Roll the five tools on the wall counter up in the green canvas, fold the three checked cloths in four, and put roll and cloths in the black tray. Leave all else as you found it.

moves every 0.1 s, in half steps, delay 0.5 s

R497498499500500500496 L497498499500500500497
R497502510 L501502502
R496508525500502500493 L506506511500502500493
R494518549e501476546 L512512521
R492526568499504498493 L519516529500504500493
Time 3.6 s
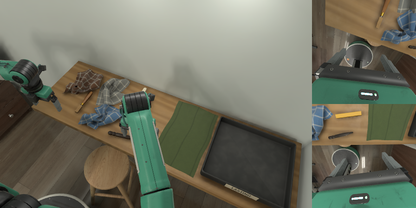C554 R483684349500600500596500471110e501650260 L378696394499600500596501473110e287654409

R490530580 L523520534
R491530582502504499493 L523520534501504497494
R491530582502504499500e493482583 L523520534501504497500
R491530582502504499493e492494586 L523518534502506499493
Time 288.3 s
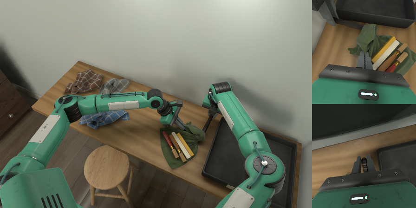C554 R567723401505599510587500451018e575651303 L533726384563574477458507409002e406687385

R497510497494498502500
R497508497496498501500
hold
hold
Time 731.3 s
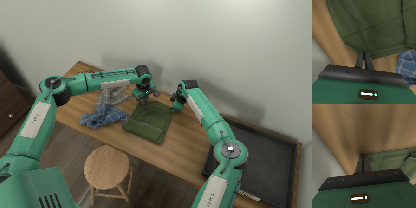C554 R520731414475596512462502407003e558660318 L484732426499600500419500441009e400662388

hold
L499502498500500500497
hold
hold
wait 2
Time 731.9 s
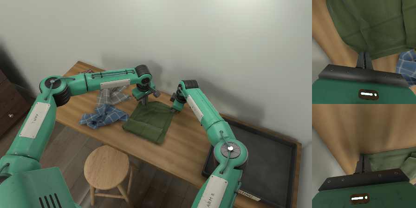C554 R520731414475596512462502407003e558660318 L484732426500600500419500441004e400662388

L499502498500500500504
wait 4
R497494492 L499486498500504500500
R496478489 L497470499500508500500
R493456486 L496450499500514500500
R491440482 L493438498501518502500
R490438478502500499500 L492438494503524501500
R490446478504500499500 L495444491500528500500e499472498
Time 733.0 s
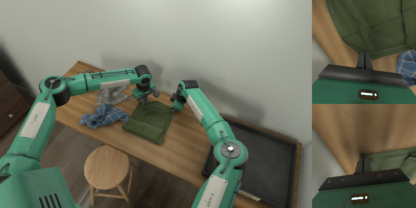C554 R520731414475596512462502407003e558660318 L484732426500600500419500441002e400662388

R492452477504502499500 L495448485500532500500
R490454476504502499500 L491450475500534500500
R490456472505502496500 L486454467500536500500
R487460469505502496500 L485456463500536500500
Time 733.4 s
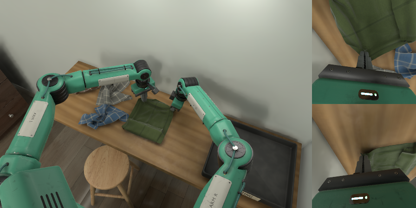C554 R519723412476596512463502407003e560655316 L483724426500600500414500449002e398658388

R488464466506502498500 L484462461500534500500
R487468464504500499500 L486466460500534500500
R486472460505500496500 L485468457501532502500
R480474456504502494500e512464479 L483470451501530502500e480484497
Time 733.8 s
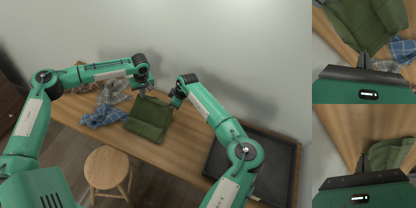C554 R517713407477596515462505408003e564648312 L482713423500600500405500469002e395652388

R480474450506502494500 L478472444500530500500e473486497
R478476448506502494500 L477474440498530501500e475486496
R480482448505502496500 L478480442498528501500
R482484453503502497500 L482484449498524501500
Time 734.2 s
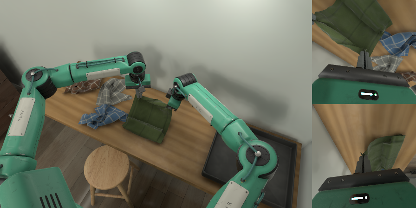C554 R515706401479596519461509408003e569642307 L479705416500600500400500494002e389649387

R485490463503502497500 L484488461500516500500
R488494472 L488492470500512500500
R495496485 L494496483
hold
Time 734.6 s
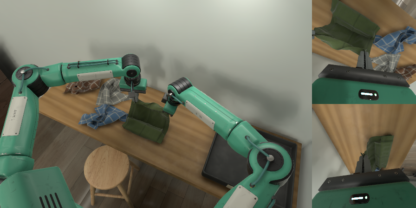C554 R510700389485596524460516410003e573632300 L474698403500600501402500519002e382645386

L501498497
hold
R499498496502500499500
hold
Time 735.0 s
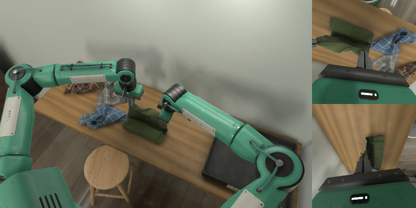C554 R507699383487596525459518410003e574629298 L471697397500600501404500530002e379645386

hold
L499496498
hold
hold
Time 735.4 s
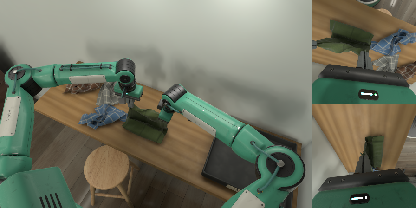C554 R507699383487596525459518410003e574629298 L471697396500600500405500530002e379645386

hold
hold
R495500487502500499500 L495500487500502500500
R491502475503500497500 L490504472500504500500
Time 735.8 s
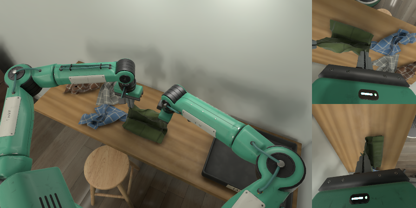C554 R507699382487596526459519410003e574629298 L471696396500600500405500530002e379645386

R485506463506502494500 L483508457500508500500
R482510453508502493500 L480512450500508500500
R481512452508502493500e500482489 L480518448500508500500e482504498
R482516453508502493500e497482492 L480522448500508500500
R482520455508502493500e495486498 L481522452500508500500
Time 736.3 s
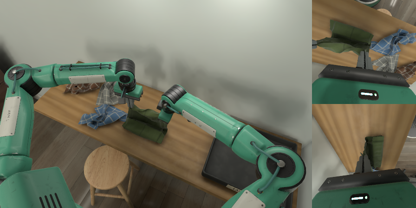C554 R507699382487596526459519411003e574629297 L471696395500600500405500530002e378645386

R483522457508502493500e496490499 L482526453498508501500
R484526459510502492500e492492503 L484530455
R484530461512502492500e488494508 L484534455
R485536463511504490500 L485538458
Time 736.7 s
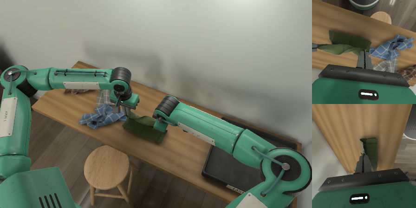C554 R503702372493594532459526413003e574624294 L467700385500600501407500536002e373646385

R487538469511504490500 L485542463
R492544477511502490500 L489548474
R495544487511502490500 L495548485
R499544492509502490500 L499546492
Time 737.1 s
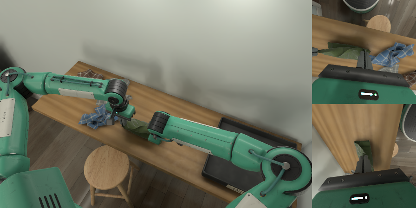C554 R500707363498592538460535415003e573622294 L463706375500600500408500540002e370649385

R501538496506502492500e484522527 L498542494
R499528496504502494500e486514520 L499532496
R499520498e490512514 L499522498
R499510498501500497500 L501512497
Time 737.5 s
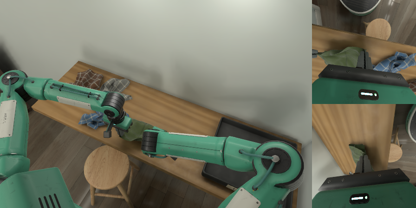C554 R498714358505589545461543419003e570623298 L460714369500600500408500540002e369652385

R501502497
hold
hold
R499500496502500499500 L497498497
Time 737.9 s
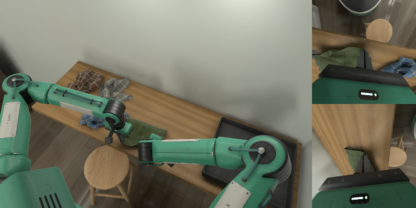C554 R498723358511586549462549422003e567627303 L460723368500600500408500540002e369657385

R495500493505500496500 L494502496
R493504492506500494500 L494504494
R491504493506502494500 L493506492
R492506496506502492500 L494508496
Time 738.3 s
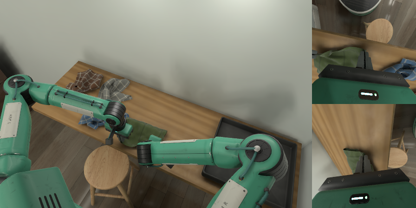C554 R498724358512586550463550422003e566628305 L460725368500600500408500540002e370658385

R497508497504500492500 L497510497
R500510500504500494500 L500510500
R501510502502500495500 L501510502
R503508501502500495500 L501510504
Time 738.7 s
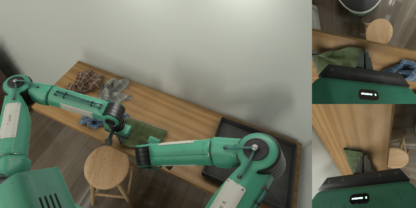C554 R497725357514584552464553423003e564628306 L459726368500600500408500540002e369658385

R503506503 L501510504
R503506501501500497500 L503508503
R503504501 L504504501
L502500499
